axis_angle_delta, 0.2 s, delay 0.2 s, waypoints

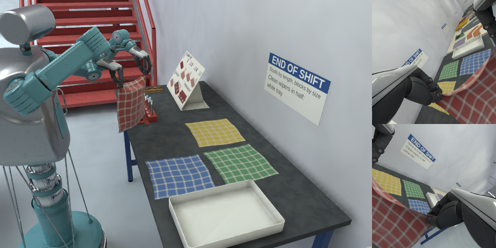R 406 9 325, 19 -20 -96, 65 -71 27, 0, tips 16 39 125, 21 50 126, 4 48 126. L 555 147 327, 19 -19 -96, -65 71 -27, 0, tips 16 -39 125, 24 -48 125, 4 -47 126. Base. Camera 274 -1277 834, 29 82 -49, 95 -32 2

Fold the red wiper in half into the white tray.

right position: -1.6 2.2 0.8; rotation: 0.07 0.10 -0.99 7.0; thumb: 0.0 1.9 -0.7; index: -0.1 -1.2 -0.5; middle: 0.0 -0.5 -0.3
left position: -0.1 0.2 0.6; rotation: 0.08 0.10 -0.99 7.0; thumb: 0.1 -1.9 -0.7; index: -0.4 1.1 -0.4; middle: 0.1 0.5 -0.3
base: 0.1 0.0 0.0
